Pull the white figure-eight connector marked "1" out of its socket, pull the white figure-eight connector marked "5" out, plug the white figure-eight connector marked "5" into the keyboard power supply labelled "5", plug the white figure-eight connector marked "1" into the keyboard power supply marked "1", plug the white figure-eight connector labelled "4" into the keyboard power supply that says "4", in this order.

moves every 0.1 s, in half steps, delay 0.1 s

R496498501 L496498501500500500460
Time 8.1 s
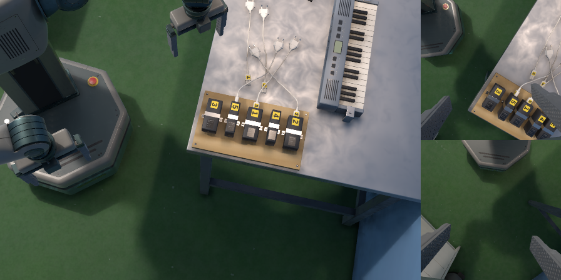C572 R416822335500600500588500547128e333759314 L500827426500600500588500547128e496769510

L502510500500486500460
L513528496500466500460
L525552492500440500460
L536572485500418500460
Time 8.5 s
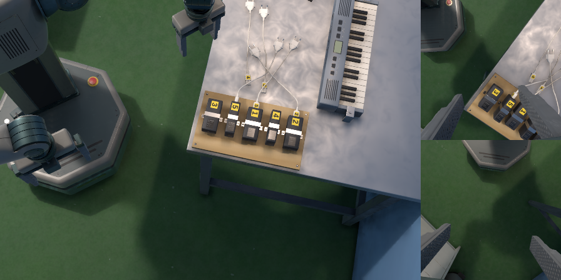C572 R416822335500600500588500547128e333759314 L501830425500600500582500557073e496769510

L542586484500404500467
L546592484500398498500
L546592484500396498500
L546592482500396498500
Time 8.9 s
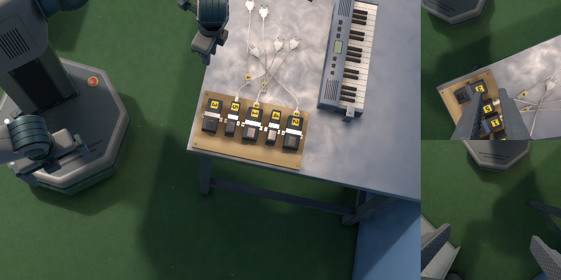C572 R416822335500600500588500547128e333759314 L509845422499600501538500592026e498769507

L546592482498396498500
L546592482498394498500
L546594482498394498500
L546594482500394498500
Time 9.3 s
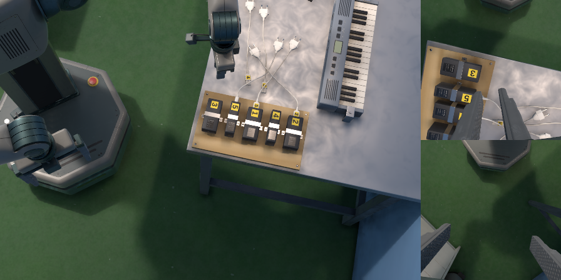C572 R416822335500600500588500547128e333759314 L517862419499600500476499597026e502770500

L547592481500396498500
L547592481500396498500
L544588484498400498500
L540580485498408498500
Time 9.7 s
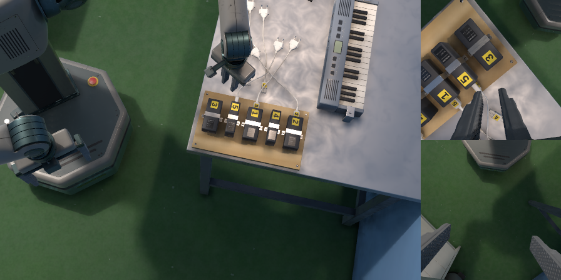C572 R416822335500600500588500547128e333759314 L526879416499600501423499564026e507773491

L532564486497426496500
L525546490498444498500
L513526494498466498500
hold
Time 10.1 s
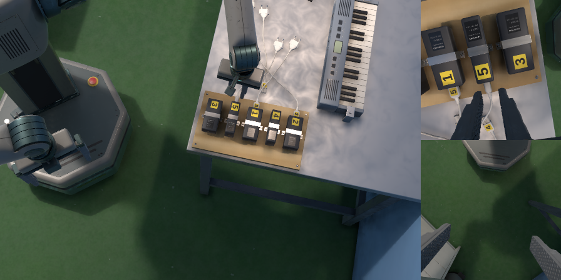C572 R416822335500600500588500547128e333759314 L532890414499600500403499526026e510777483

L500502500500494498500
L498498500
hold
hold
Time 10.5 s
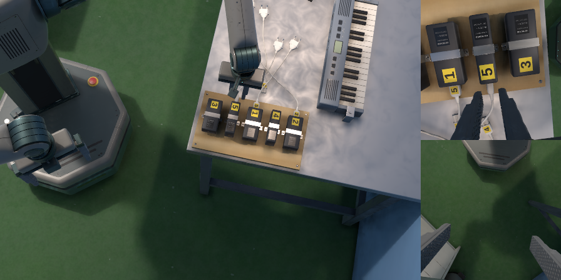C572 R416822335500600500588500547128e333759314 L532891413500600500402500521026e510777482

hold
hold
L496496503
L494494503
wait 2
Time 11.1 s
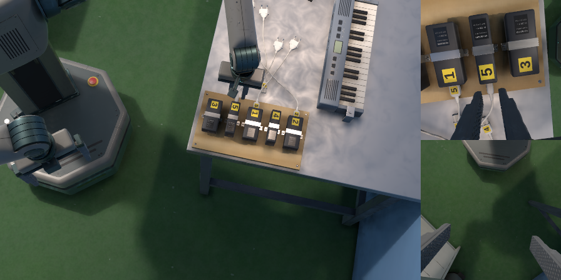C572 R416822335500600500588500547128e333759314 L532891413500600500402500521026e510777482

hold
L497518496
L499538492
L499548494
L500540498
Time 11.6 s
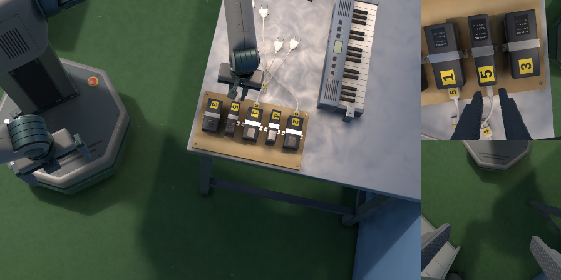C572 R416822335500600500588500547128e333759314 L532894413500600500402500521026e511778480

L498526500
R496498503
L496504501
hold
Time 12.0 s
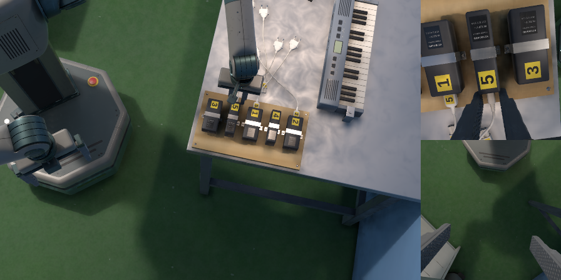C572 R416822335500600500588500547128e333759314 L532900412500600500402500521026e512781478

hold
L498496500500500500474
hold
hold
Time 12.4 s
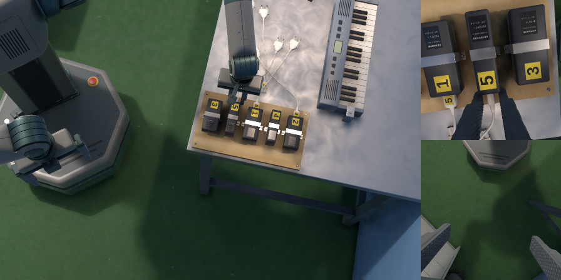C572 R416822335500600500588500547128e333759314 L532900412500600500402500521012e512781478

hold
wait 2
L500496512
L502496522
L504496532
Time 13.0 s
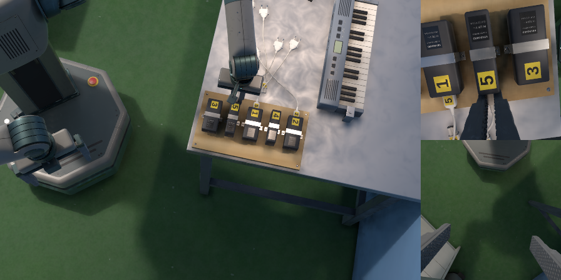C572 R416822335500600500589500547128e333759314 L532900412500600500402500522011e512781478

L505496540
L506496546
L504498544500502500500
R496498501 L492498544500520500500
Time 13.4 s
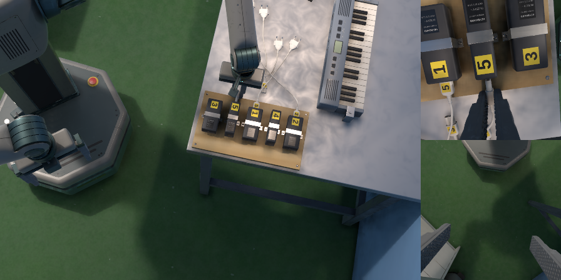C572 R416822336500600500588500547128e334759314 L533900419500600500402500521011e512782484

R495500495 L476500549500538500500
L462508547502550498500
L459520542502552498500
L466528528502538500500
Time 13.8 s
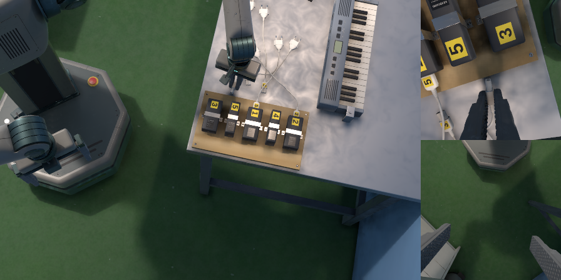C572 R416822335500600500589500546128e333759314 L529901426500600499409501542011e509783493

L482528515
L493520505
L496512503500502500520
R496498501
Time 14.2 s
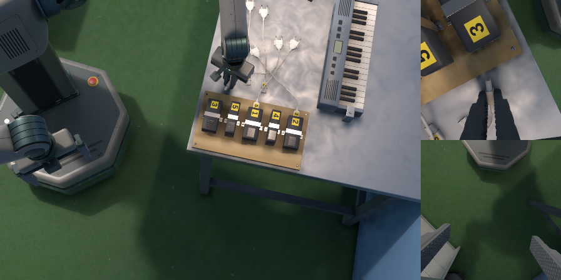C572 R416822335500600500588500547128e334759314 L527906429500600500415500553011e509786494

R494498501
hold
hold
hold
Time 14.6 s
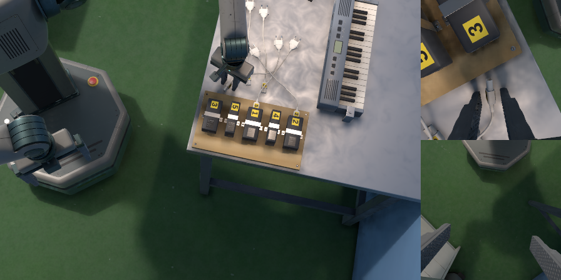C572 R416822335500600500588500547128e333759314 L526906429500600500416500554031e510786494

L499470504
L501442504
L513418494500494500500
L527416479500486500500e492460487
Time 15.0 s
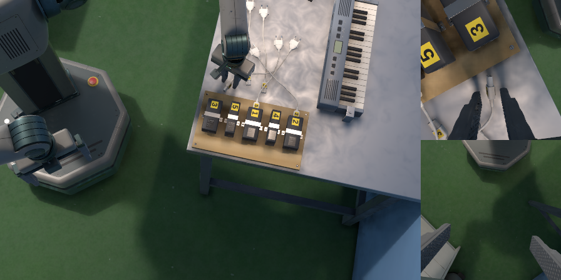C572 R416822335500600500588500547128e333759314 L527901429500600500416500554031e509783494

L546442459500478500500e508500476
L560474447500472500500e522530462
L568496439500468500500
L572504436500464500500
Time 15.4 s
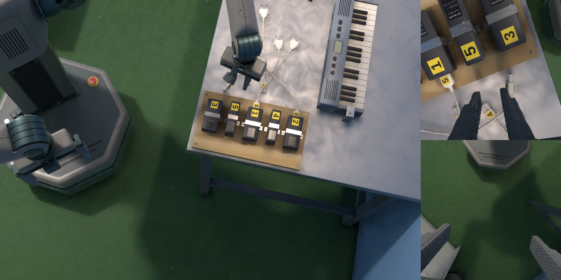C572 R416822335500600500589500547128e333760314 L535892422500600500409500542031e509780491

L566502437500466500500
L552502448498474498500
L534500463498484498500
L517498481498492498500
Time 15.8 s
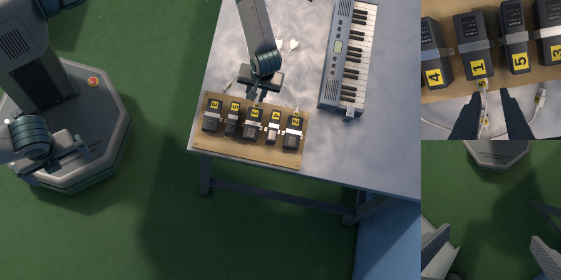C572 R416822335500600500588500547128e333759314 L546893412499600501403499524031e513782478

hold
hold
hold
hold
L498518498500498498500
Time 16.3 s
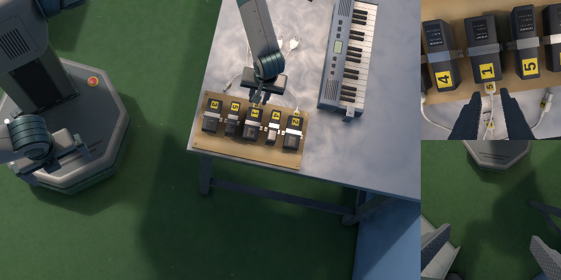C572 R416822335500600500588500547128e333759314 L548893410500600500402500522031e513782475

L497538494
L497548494
L497540496
L498524498
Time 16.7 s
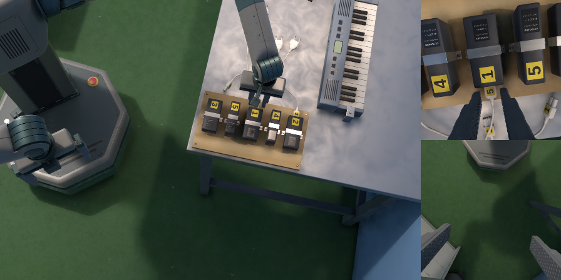C572 R416822335500600500588500547128e333760314 L548899409500600500402500521031e514784472

L496512501
hold
hold
hold
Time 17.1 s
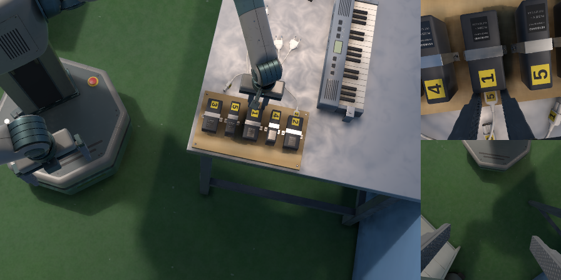C572 R416822335500600500588500547128e333759314 L548902409500600500402500521031e514785470

L498496500500500500469
hold
hold
hold
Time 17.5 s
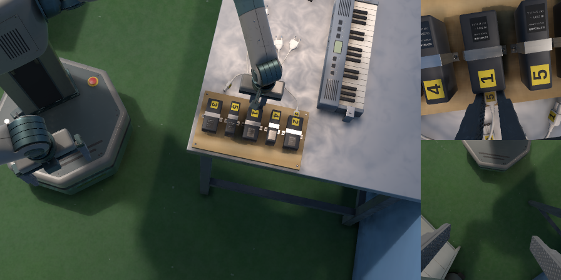C572 R416822335500600500588500547128e333759314 L548902409500600500402500521019e515785470

L498496502500500498500
hold
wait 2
R516512520505500491460 L500496512
R536528540509498482460 L502496522
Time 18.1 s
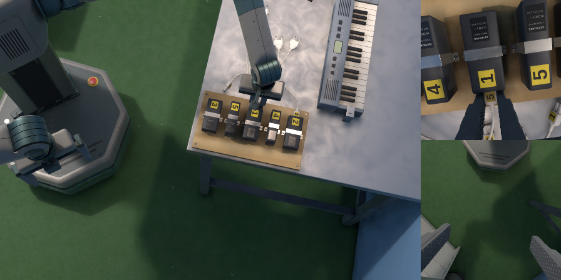C572 R416822335500600500589500547128e333759314 L548902409501600500402501521019e514785470

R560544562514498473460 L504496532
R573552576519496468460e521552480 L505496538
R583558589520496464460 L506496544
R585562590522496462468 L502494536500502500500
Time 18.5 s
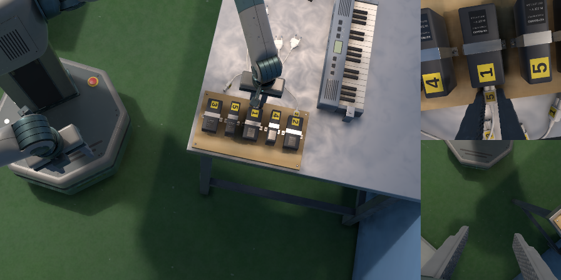C572 R425829343513599507587485547057e336765312 L549903412501600499402501521019e514786474

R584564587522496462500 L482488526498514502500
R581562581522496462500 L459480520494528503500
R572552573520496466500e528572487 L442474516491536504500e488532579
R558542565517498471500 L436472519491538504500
